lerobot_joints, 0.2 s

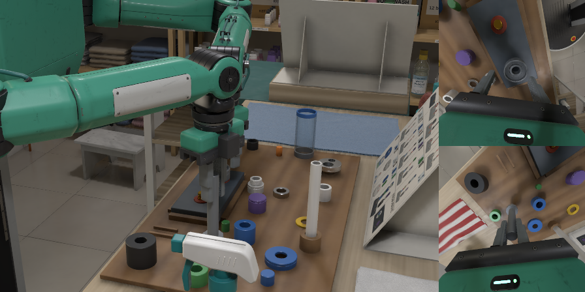R joints 88 47 -89 102 -92 90 -100, 589 -233 152, 0 0 -100, 41 91 0, 19. L joints 84 27 -93 106 84 -85 138, 522 48 92, -1 -2 -100, -85 53 0, 74. Torso joints 692. Base. Camera 859 -1105 619, -26 88 -39, 96 29 1
{"right_j1.pos": 88.2, "right_j2.pos": 46.6, "right_j3.pos": -88.9, "right_j4.pos": 102.4, "right_j5.pos": -91.6, "right_j6.pos": 89.8, "right_j7.pos": -100.1, "right_grip.pos": 17, "left_j1.pos": 83.5, "left_j2.pos": 26.8, "left_j3.pos": -92.8, "left_j4.pos": 105.9, "left_j5.pos": 83.7, "left_j6.pos": -85.0, "left_j7.pos": 137.7, "left_grip.pos": 67, "t1.pos": 692.0, "forward.pos": 0.0, "left.pos": 0.0, "turn_left.pos": 0.0}

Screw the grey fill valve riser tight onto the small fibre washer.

{"right_j1.pos": 90.7, "right_j2.pos": 44.2, "right_j3.pos": -87.5, "right_j4.pos": 104.1, "right_j5.pos": -88.9, "right_j6.pos": 92.6, "right_j7.pos": -107.9, "right_grip.pos": 0, "left_j1.pos": 83.2, "left_j2.pos": 28.3, "left_j3.pos": -89.2, "left_j4.pos": 97.4, "left_j5.pos": 89.8, "left_j6.pos": -81.9, "left_j7.pos": 134.5, "left_grip.pos": 67, "t1.pos": 690.4, "forward.pos": 0.1, "left.pos": 0.0, "turn_left.pos": 0.0}
